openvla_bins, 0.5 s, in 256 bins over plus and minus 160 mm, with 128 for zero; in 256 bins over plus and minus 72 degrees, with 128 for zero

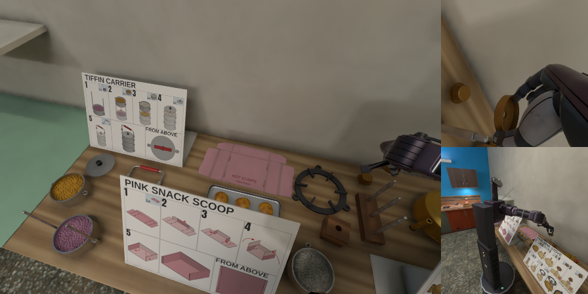R 483 52 584, 52 63 58, 22 -76 62, 28, tips 13 11 104, 13 66 105, 5 38 53, -9 35 47, -18 35 43. Base. Camera 692, 0 -62 -78

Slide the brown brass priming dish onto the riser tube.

216 153 105 126 152 156 39 128 128 128 128 128 128 128 128 128 128 128 128 128 128 128 128 128 128
